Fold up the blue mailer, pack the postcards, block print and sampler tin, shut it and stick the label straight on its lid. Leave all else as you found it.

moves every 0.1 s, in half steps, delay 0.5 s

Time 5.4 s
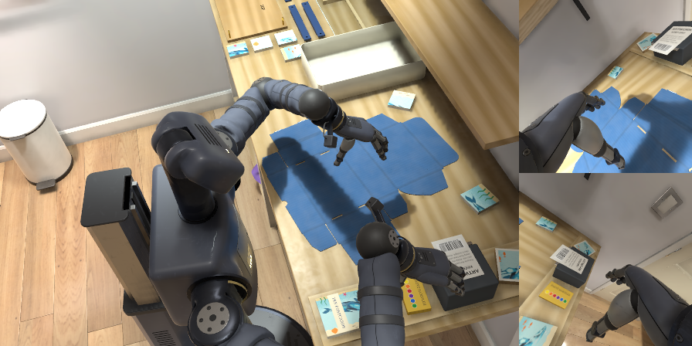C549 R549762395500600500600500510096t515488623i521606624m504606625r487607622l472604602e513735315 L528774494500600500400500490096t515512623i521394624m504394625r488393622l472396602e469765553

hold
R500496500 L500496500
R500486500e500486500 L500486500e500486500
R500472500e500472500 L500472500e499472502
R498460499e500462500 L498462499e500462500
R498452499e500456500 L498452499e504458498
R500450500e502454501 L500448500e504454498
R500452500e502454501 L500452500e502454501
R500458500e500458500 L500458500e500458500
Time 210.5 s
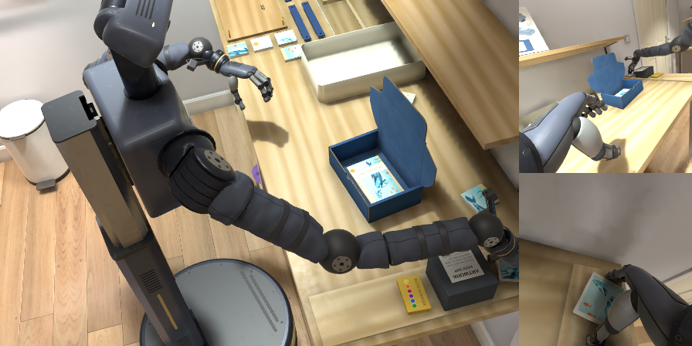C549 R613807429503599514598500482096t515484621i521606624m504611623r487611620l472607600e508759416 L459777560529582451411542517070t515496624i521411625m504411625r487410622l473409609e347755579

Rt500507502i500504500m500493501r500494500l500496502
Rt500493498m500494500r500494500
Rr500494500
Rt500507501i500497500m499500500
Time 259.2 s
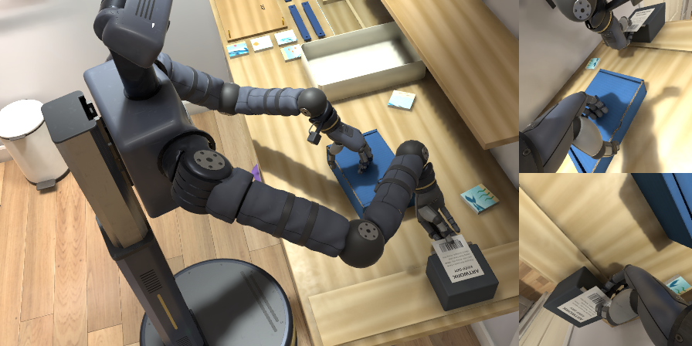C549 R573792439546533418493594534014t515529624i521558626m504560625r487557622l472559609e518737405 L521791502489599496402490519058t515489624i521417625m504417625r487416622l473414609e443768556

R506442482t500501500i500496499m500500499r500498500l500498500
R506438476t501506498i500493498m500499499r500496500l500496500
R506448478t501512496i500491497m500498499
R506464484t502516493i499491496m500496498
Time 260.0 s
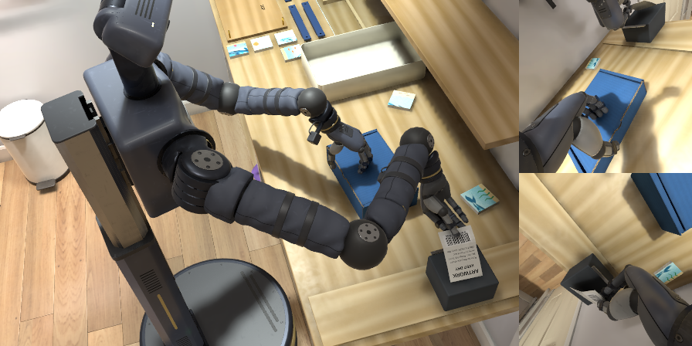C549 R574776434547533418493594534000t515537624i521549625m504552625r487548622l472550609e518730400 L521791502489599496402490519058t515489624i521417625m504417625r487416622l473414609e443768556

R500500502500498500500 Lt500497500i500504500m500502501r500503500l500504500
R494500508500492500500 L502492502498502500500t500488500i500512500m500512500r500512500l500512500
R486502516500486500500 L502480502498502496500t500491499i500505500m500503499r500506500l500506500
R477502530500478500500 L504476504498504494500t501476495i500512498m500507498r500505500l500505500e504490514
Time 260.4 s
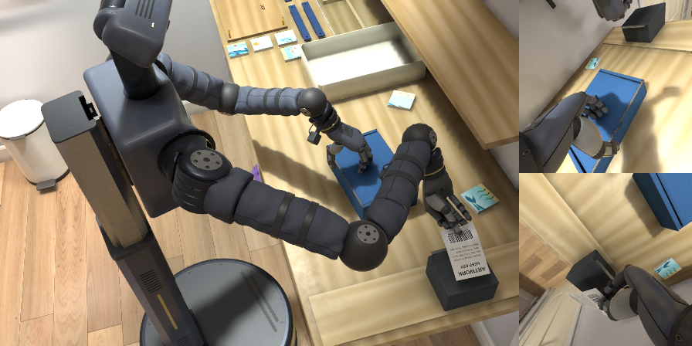C549 R574773432546533418493594534000t515539623i522549625m504551625r487547622l473549609e518728398 L521791502489599496402490519058t515489624i521417625m504417625r487416622l473414609e443768556

R467502541500470500500 L504482508500508496500t503463487i499519495m500510497r500504500l500503500
R463502547500464500500m500494497 L508490516500516498500t499502501i500502501m500504501
R465502547498464500500 L514494522500522498500t499511504i500496502m500499501
R467502547500464500500 L519494528500528496500t498521506i501492502m500498501
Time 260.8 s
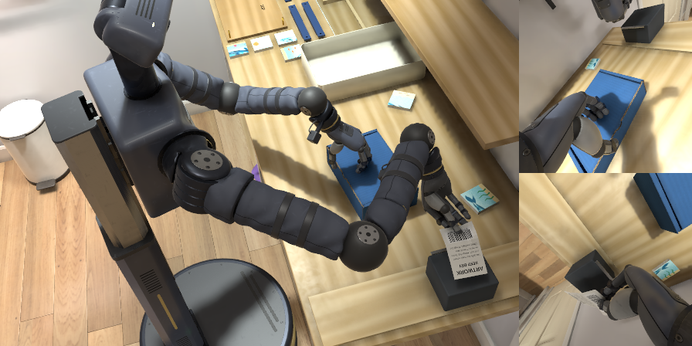C549 R574773434550533420492594534000t515539624i523548625m505551625r487547622l473549609e518728398 L521790503489599495402491520044t515483625i521424625m504423626r487424622l473422609e443768556

R465502547500464502500 L521494534500532496500
R465502545500464500500 L521492536500534496500
R465502545500464500500 L521492534500536496500
R465502545500464500500 L521492536500536496500
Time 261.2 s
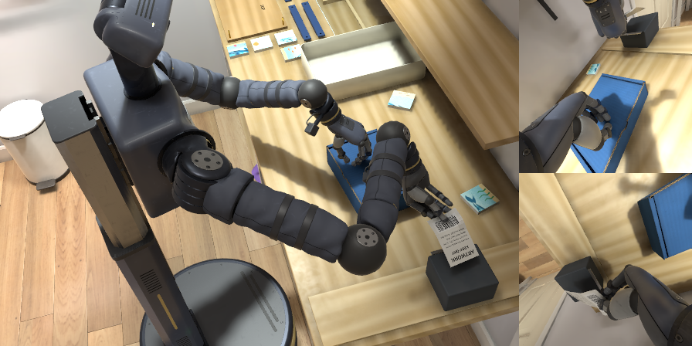C549 R567773443567533434484594531000t515539624i523548625m505551625r487547622l473549609e517729396 L522787505492600496404493529017t516464621i521434624m504429624r487428622l473426609e444766559

R467502545500464500500 L521492536500534496500
R467504545500464500500 L521492534500534496500
R467502545500464500500 L521492534500534496500
R467502545500462500500 L521492534502534496500
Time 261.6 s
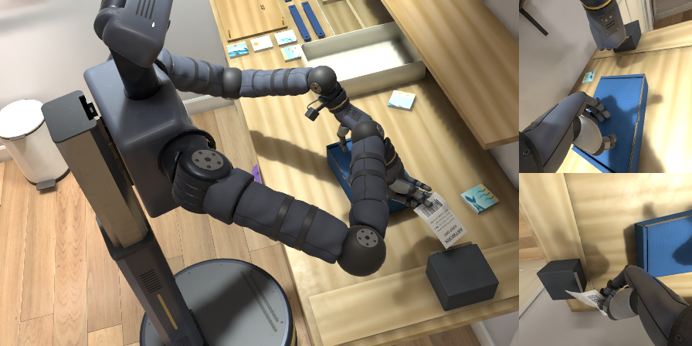C549 R560773454583533454476594525000t515539624i523548625m505551625r487547622l473549609e517729396 L527785512494600498414496551034t515478624i521429625m504428625r487429622l473426609e445762565

R467502543500462500500e502494502 L523492534502534496500
R469502543500464500500 L521492534502534498500
R469502545500464500500 L519494532500534498500
R469502545500464500500 L515496526500526496500
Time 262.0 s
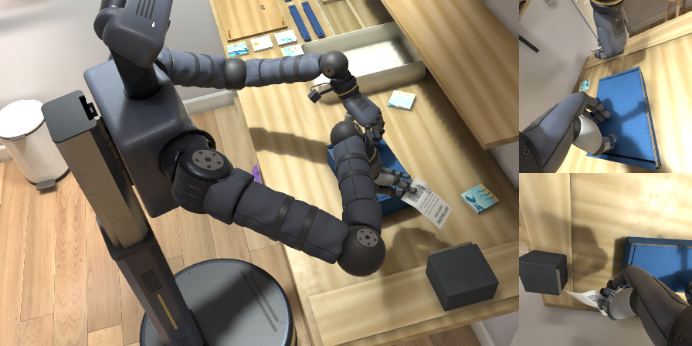C549 R553774465592533479470594517000t515539624i523548625m505551625r487547622l473549609e517730397 L532784520496600499431498572034t515478624i521429625m504428625r487429622l473426609e448756568

R469502545500464500500 L510496516500518496500
R469502545500462500500 L506496510500510498500
R471502545500462502500t503515494i497491496m500493496
R471502545500464502500 L500500500
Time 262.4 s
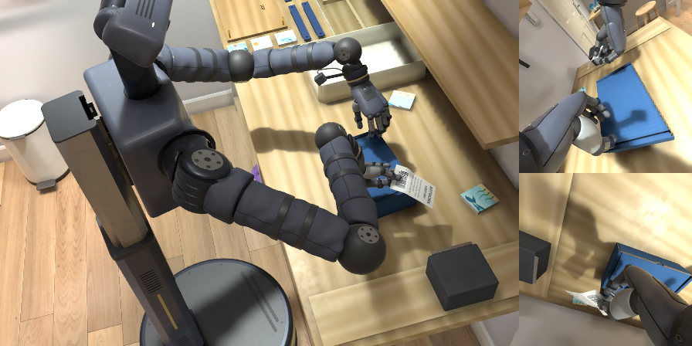C549 R546774476594533505467594508000t515539624i523548625m505551625r487547622l473549609e517730397 L536782527498600501451498587034t515478624i521429625m504428625r487429622l473426609e453750568

R471502545500466500500
R477504536500470500500
R483508526500478500500
R488522514502488500500
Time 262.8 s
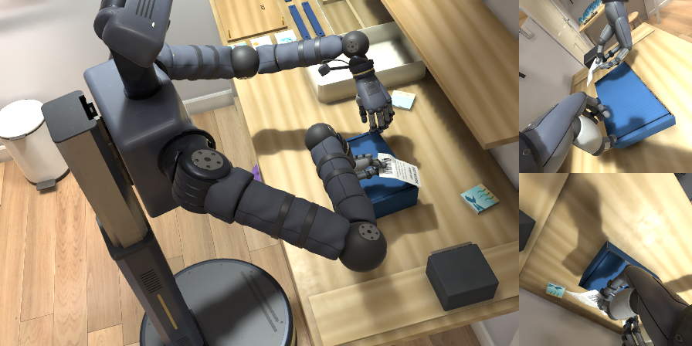C549 R539775486589533531466594498000t515539624i523548625m505551625r487547622l473549609e518730399 L539781531500600500462500593034t515478624i521429625m504428625r487429622l473426609e456746567

R490534504502494500500
R490536498500498500500
R490532496
R494520498
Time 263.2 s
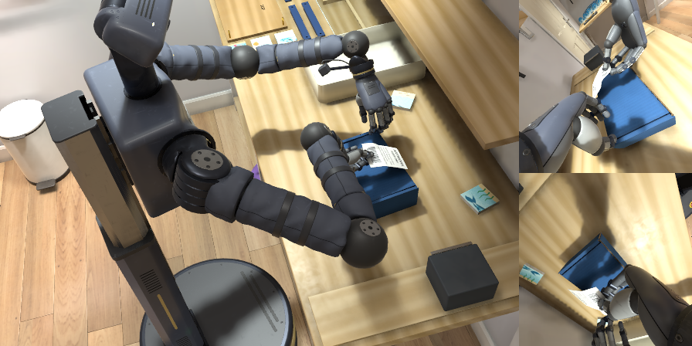C549 R533776496579533551467594490000t516539624i521549625m504550624r487547622l473549609e518730401 L539781530500600500462500592034t515478624i521429625m504428625r487429622l473426609e456746567

hold
hold
hold
hold
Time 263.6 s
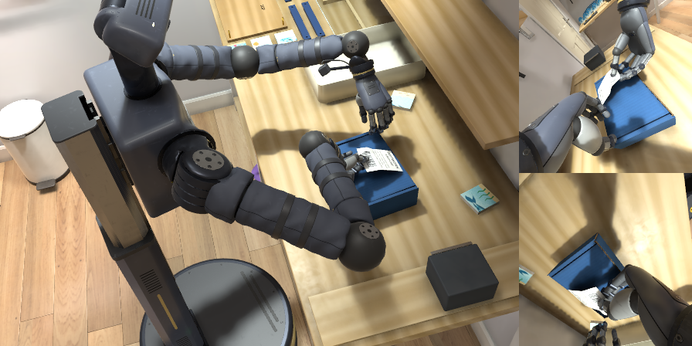C549 R531783497577533555467594489000t516539624i521549625m504550624r487547622l473549609e518733401 L539781530500600500462500592034t515478624i521429625m504428625r487429622l473426609e456746567

hold
R500496498 L498498500
hold
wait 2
L506504482
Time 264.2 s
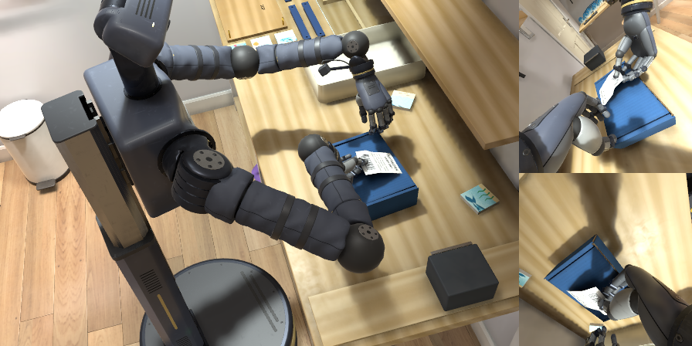C549 R530784497577533555467594489000t516539624i521549625m504550624r487547622l473549609e517735401 L539781530500600500462500592034t515478624i521429625m504428625r487429622l473426609e456746567

L515506460
R500500500t502514495 L527508431
L534512413e537482445
L534512407e539466451
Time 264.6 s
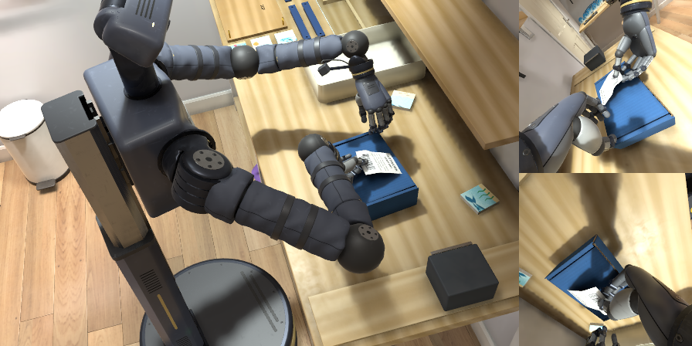C549 R530784497577533555467594489000t516539624i521549625m504550624r487547622l473549609e517735401 L538781530500600500462500592034t515478624i521429625m504428625r487429622l473426609e456746567

L530512417500500500500e537458455
L521512444e525468465
L509516468e514484480
L502522486e504494496
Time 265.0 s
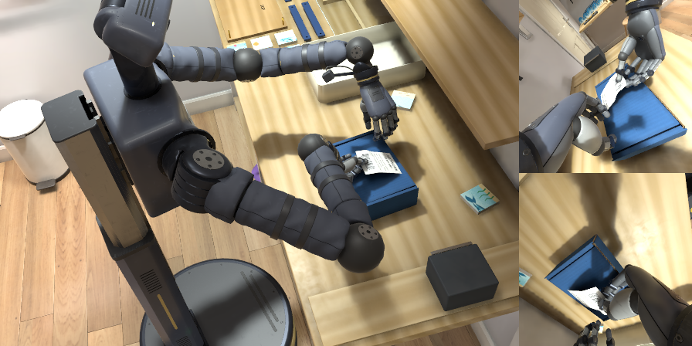C549 R530784497577533555467594489000t516539624i521549625m504550624r487547622l473549609e517735401 L541782522500600500462500592034t515478624i521429625m504428625r487429622l473426609e460745561

L496526494e500500504
L496526500e498502504
L498520500e500502500
L500512500
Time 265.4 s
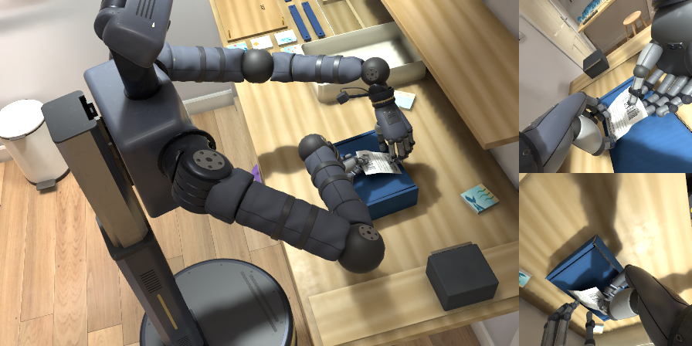C549 R530784497577533555467594490000t515539624i521549625m504550624r487547622l473549609e517735401 L548785505499600501462499593034t515478624i521429625m504428625r487429622l473426609e467737551

Lm500500501
Lt500499500
Lm500500501
Rt501511496i499492497m500496498
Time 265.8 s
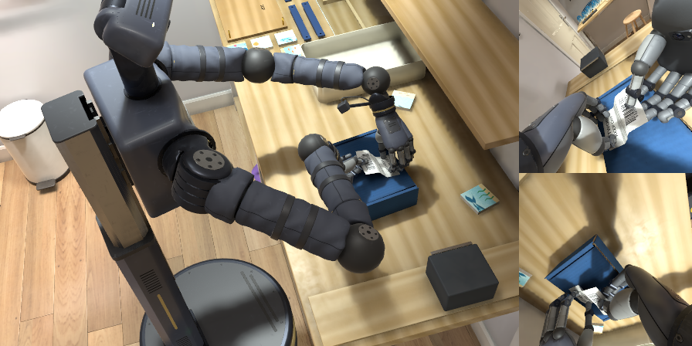C549 R530784497577533555467594489000t515539624i521549625m504550624r487547622l473549609e517735401 L548790503500600500462499593034t515478624i521429625m504428625r487429622l473426609e467737551

R498496500t500504499i500497499m500499499 L498508502498500500500
R498494500t500499500i500501500m500501500r500501500l500501500 L498510502496500498500
Rt500498500i500502500m500502500r500503500l500503500 Lt500498501e496502508
R498496500t500497500i500502500m500503500r500504500l500504500
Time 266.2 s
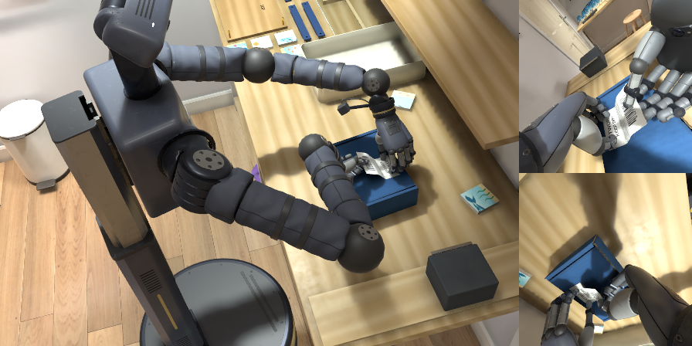C549 R530784497577533555467594489000t516539624i521550625m504549624r487547622l473549609e517735401 L548791503500600500462500593035t515479624i521429625m504429625r487429622l473426609e468737550

R500496498t500496500i500503500m500504500r500505500l500505500 L500510500504500502500t500498500
R500496498t500488500i500514499m500514500r500516500l499515500 L500510498510500506500
R500496498t500491500i500517498m500514500r500514500l499513500
R498496496i500515497m500510501r500509499l500508500
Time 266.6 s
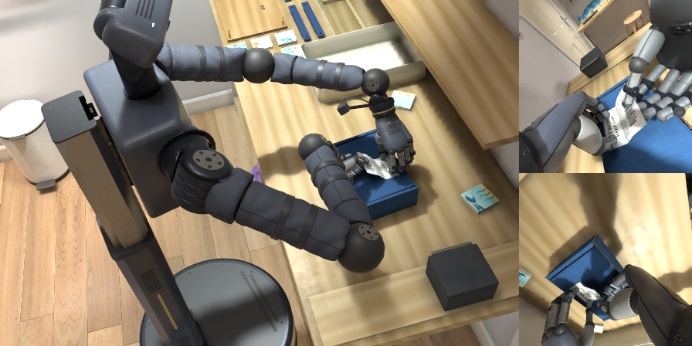C549 R530784497577533555467594489000t516538624i521552626m504550624r487547622l473549609e517734401 L548791503501600499462501593035t515479624i521429625m504429625r487429622l473426609e467737551

R488492490r500506500l501506500 L498508506498500500500t500501500i500498501e498498508
R476490482i500500499 L498508506496500498500m500497502e496498514
R470488479t499500500i500495501 Lt499502500
R471486475500498500500i500494502 Li499498501m500497501
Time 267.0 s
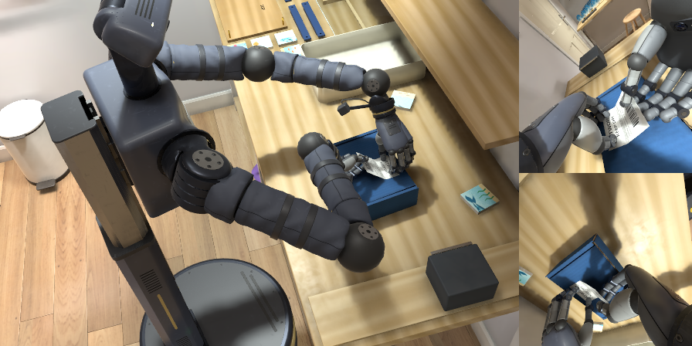C549 R530783497577533555467594490011t516532624i521559626m504557624r487555622l472557609e517734401 L548791502499600502462498593033t515477625i521429625m504430625r487429622l473426609e468735550

R483488472500496500500m499496498
R495492470500492500500
R509492452500488502500i500498500m500496498 Lm500500499
R519488432500482502500 Lm500501500
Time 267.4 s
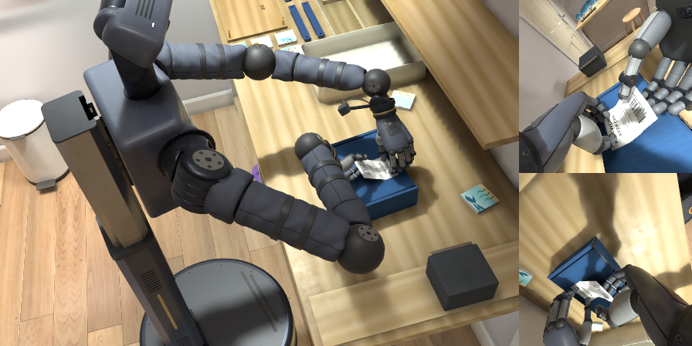C549 R528781495577533555468594489031t516526624i521573624m504570627r487567622l473568609e517734399 L548791503500600501462499593032t516477624i521429625m504430625r487429622l473426609e468734551

R524486413500476500500
R526484403500474500500 Li501499500
R526484401500474500500
R524484409500476500500m500501501
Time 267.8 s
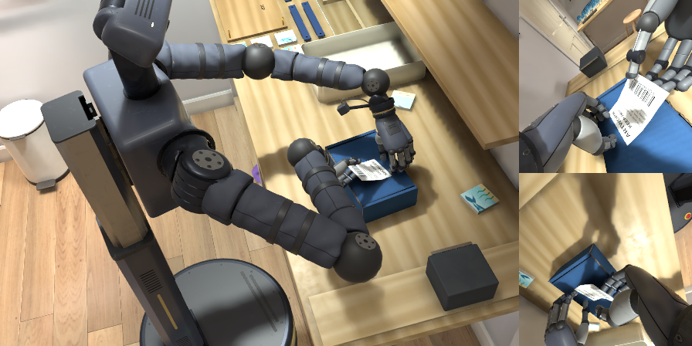C549 R524779489575533557468594488027t515526624i521568626m504568625r487568622l473569609e515731393 L548791503500600500462500593035t515478624i520429626m504428626r487429622l473426609e468734551

R523486430500480498500
R517490452500486498500m500501501
R508496476m500501500
hold
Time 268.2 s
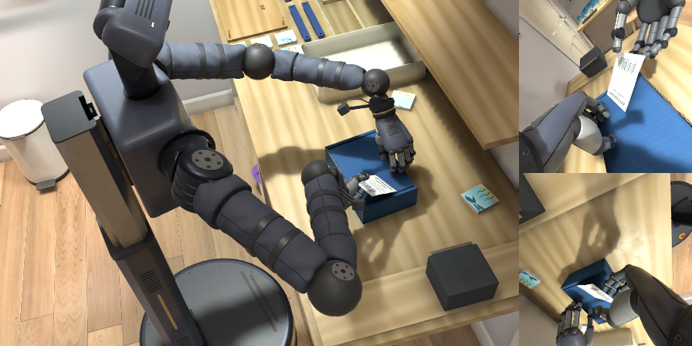C549 R528776472565533568470594483025t515526624i521567626m504565624r487568622l473569609e501718370 L548791502500600500462500593034t515478624i520429626m504428625r487429622l473426609e468734551

hold
R502502502
Li500499499
R500502500t500504500i500494500r500494500l499495500 L496500506
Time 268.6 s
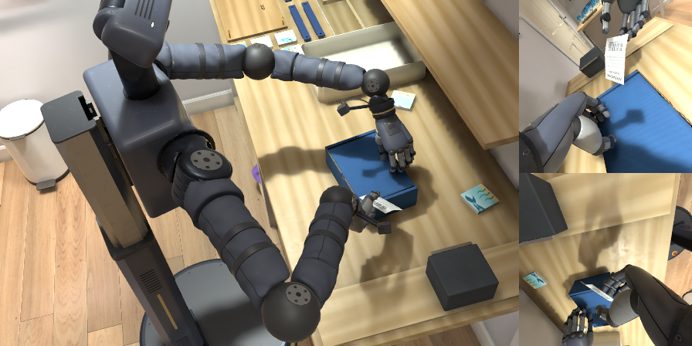C549 R532773456554533577473594479025t515526624i521567626m504567625r487568622l473569609e484709357 L548791502500600501462500593034t515478624i521429626m504428625r487429622l473426609e468734551

R500506502 L494484510500498502500i500499500e500486520
R498510502t500504500i500494499r500494500l500495500 L492468516i500500501
R498512502t500503500i500494499r500494500l500494500 L490464522500498500500
R498510500t500503500i500495500r500494500l500494500 L485470534500498500500i500501500
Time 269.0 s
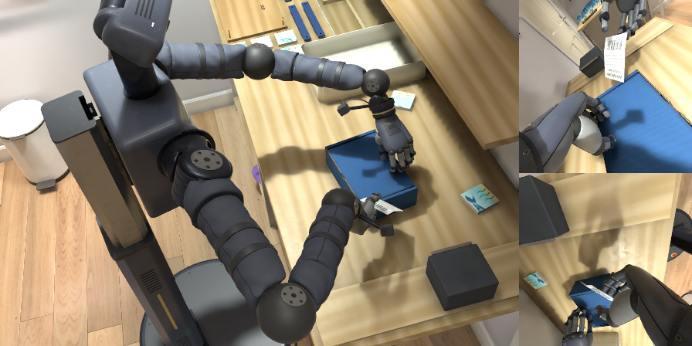C549 R532773455554533578473594479026t515526624i521567626m504567625r487568622l473569609e483708356 L548791502500600501462500593034t515478624i521429626m504428625r487429622l473426609e468734551

R498510500t500503500r500494500l500494500 L479480552
R498508500t500503500i500496500r500494500l500494500 L475488571
Rt500504500i500495500r500494500l500494500 L470488587
Ri500495500 L468488587
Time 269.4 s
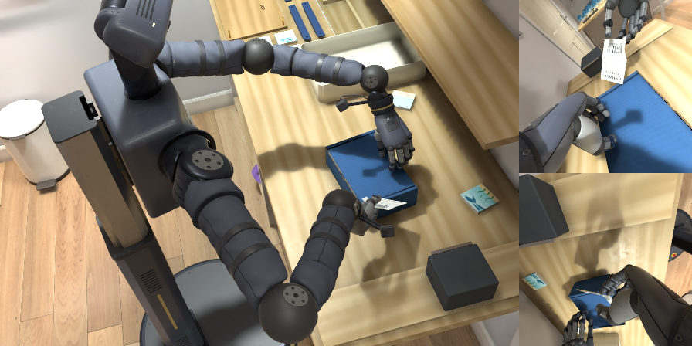C549 R532774455554533577473594479019t515530624i521561625m504567625r487562622l472564609e484709356 L547788504500600501461499592035t515478624i521427625m504428626r487429622l473426609e468732555

R500500500t500504500i500496500 L473490569e471492549
Rt500504500 L485494540
Rt500504500 L494498516
Rt500501500i500497499r500503500l500503500
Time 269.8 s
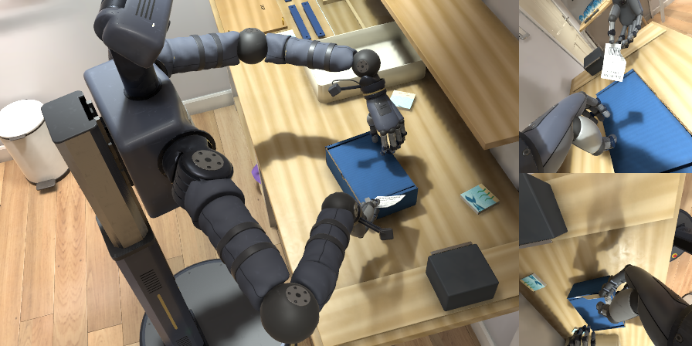C549 R532776455554533578473594479013t515533624i521556625m504567625r487555622l472557610e484709357 L543783515500600501461499592034t515478624i521429625m504428626r487429622l473426609e463731566

Rt501507497i499493497m500498499
Rt502513495i499490496m500496499l500502500 L500500502
Rt502513495m500496501
Rm500496501
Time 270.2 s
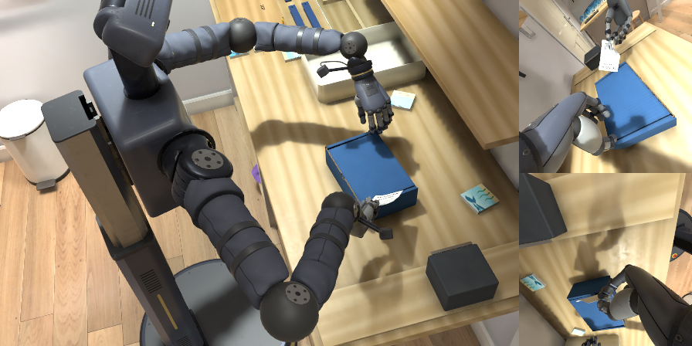C549 R532776455554533578473594479007t515537624i521552626m504567625r487551622l472553609e484709357 L538781530500600501460500592034t515478624i521429625m504428626r487429622l473426609e456730577

Rm500496500
Rt502510496m500496500
hold
Rt502509497m500496501
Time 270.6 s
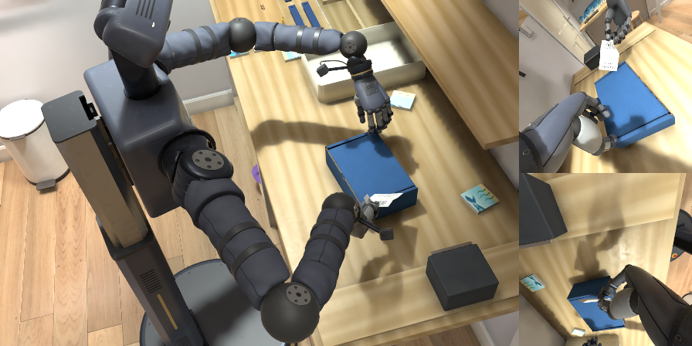C549 R532776455554533577473594479003t515540624i521550625m504565624r487553622l472555609e484709357 L537781530500600501461499592034t515478624i521429625m504428626r487429622l473426609e456731578

hold
hold
hold
hold
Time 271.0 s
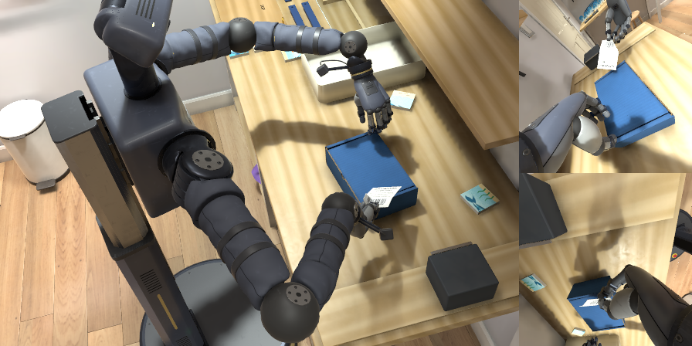C549 R532776455554533578473594479000t515541623i521550625m504561625r487554622l472555609e484709357 L537781530500600501461499592034t515478624i521429625m504428626r487429622l473426609e456731577

R498500510502504502500
R496500522504512502500
R493500534504520504500
R491500542506524506500
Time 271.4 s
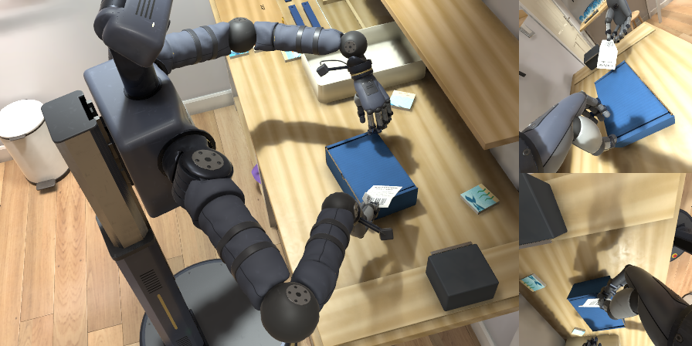C549 R532776455554533578473594479000t515541623i521550625m504558627r487554622l472555609e484709357 L537781531500600501461499592034t515478624i521429625m504428626r487429622l473426609e456731577

R493498546506526506500
R493498546506528504500
R493498546506528504500
R493498546508528506500e551526551
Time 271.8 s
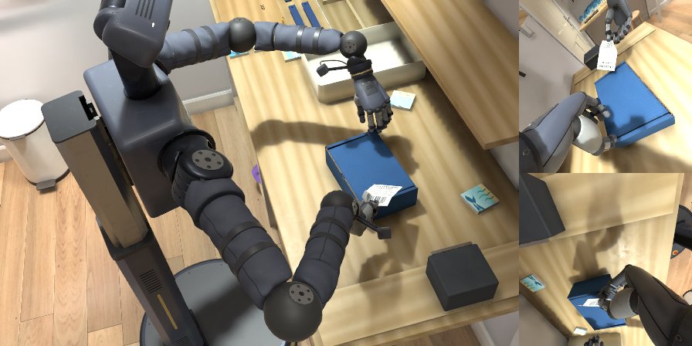C549 R532776457557532576471594481000t515541623i521550625m504558627r487554622l472555609e486710358 L537781530500600501461499592034t515478624i521429625m504428626r487429622l473426609e456731577

R491500544508528506500
R493502544506526504500
R493506542506524504500
R493506540506524506500
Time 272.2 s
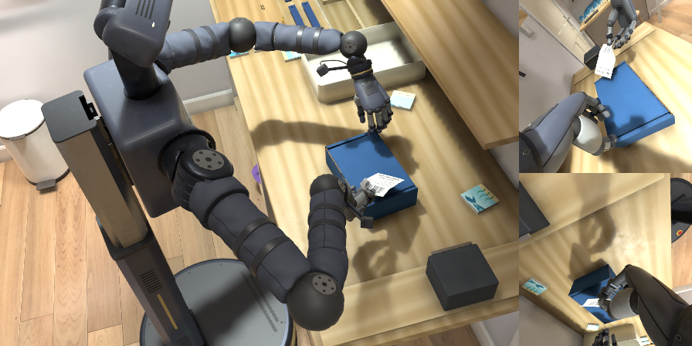C549 R531776467569532565465593492000t515541623i521550625m504558627r487554622l472555609e496716365 L537781530500600501461499592034t515478624i521429625m504428626r487429622l473426609e456731577

R495508540506524506500
R495510540506522504500
R495512538506522504500
R495510536506522504500
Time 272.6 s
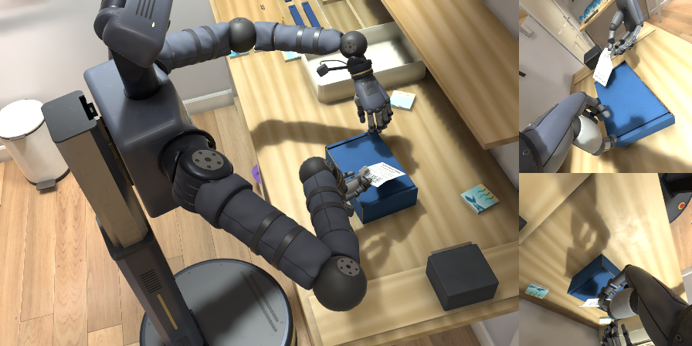C549 R530776476580531551462592504000t515541623i521550625m504558627r487554622l472555609e507723377 L537781531500600501461499592034t515478624i521429625m504428626r487429622l473426609e456731577

R495510536504522504500
R495510536504520504500
R495510532504518504500
R496508524504514502500
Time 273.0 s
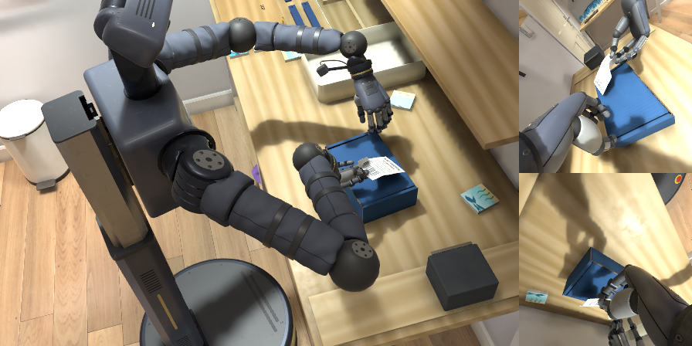C549 R529778484587532538460590515000t515541623i521550625m504558627r487554622l472555609e514730390 L537781531500600501461499592034t515478624i521429625m504428626r487429622l473426609e456731577

R498504514
R500500504502502500500
hold
hold
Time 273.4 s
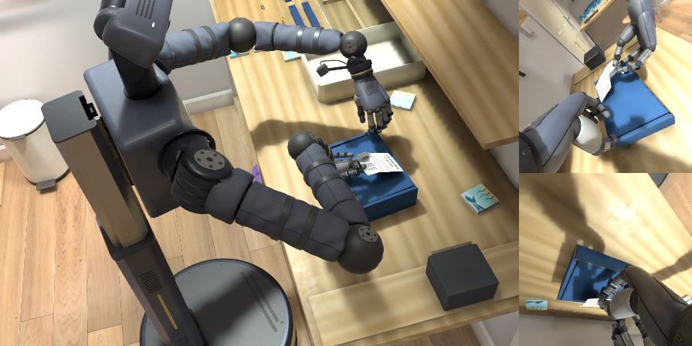C549 R528780492591534524461588525000t515541623i521550625m504558627r487554622l472555609e517737403 L537781531500600501461499592034t515478624i521429625m504428626r487429622l473426609e456731577

R502504500 L506500486
R504510500500498500500 L513502468
R506514500500496500500 L525506445
R506512498 L533508429
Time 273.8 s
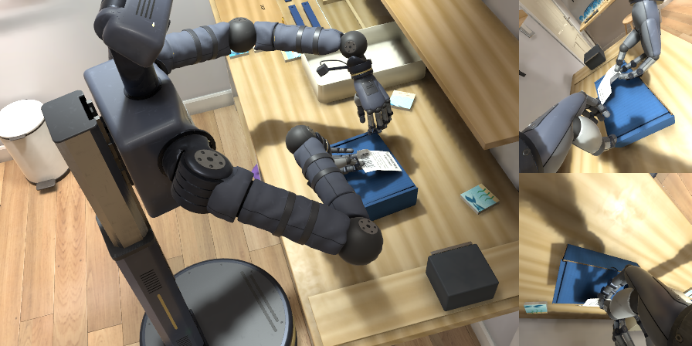C549 R528782495592534519462587530000t515541623i521550625m504558627r487554622l472555609e518740408 L537781531500600501461499592034t515478624i521429625m504428626r487429622l473426609e456731577

R504508498 L534508419
R500502500 L534508419e537492429
L527508435e531486441
L519508456e521484458
